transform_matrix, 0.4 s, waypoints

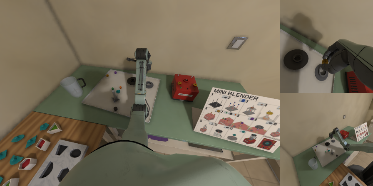R 651 -379 131, 1 0 -100, 66 -75 1, 17, tips 19 38 148, 31 74 150, 8 75 149, -14 51 68. Base. Head -29 49. Camera 98 -37 625, 57 -31 -76, -48 -88 0
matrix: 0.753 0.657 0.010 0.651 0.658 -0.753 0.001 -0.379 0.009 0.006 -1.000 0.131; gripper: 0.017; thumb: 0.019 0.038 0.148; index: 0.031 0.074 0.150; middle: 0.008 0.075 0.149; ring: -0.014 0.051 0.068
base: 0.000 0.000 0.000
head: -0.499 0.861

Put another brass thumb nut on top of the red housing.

matrix: 0.797 0.604 0.004 0.565 0.604 -0.797 0.003 -0.498 0.005 0.000 -1.000 0.156; gripper: 0.003; thumb: 0.021 0.052 0.144; index: 0.030 0.067 0.148; middle: 0.007 0.069 0.147; ring: -0.013 0.050 0.068
